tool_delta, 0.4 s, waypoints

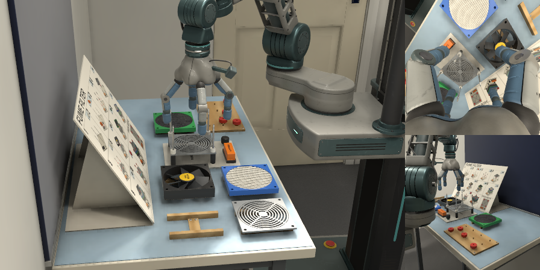R -5 539 1222, 1 100 0, -99 1 -16, 131, tips 0 -76 157, 75 0 158, 0 75 158, -75 0 158. Base. Camera 696, 1 44 90, 100 -1 0

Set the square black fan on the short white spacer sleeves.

R583534559499500502501t500500500i501500500m500501500r499500500 B500500500
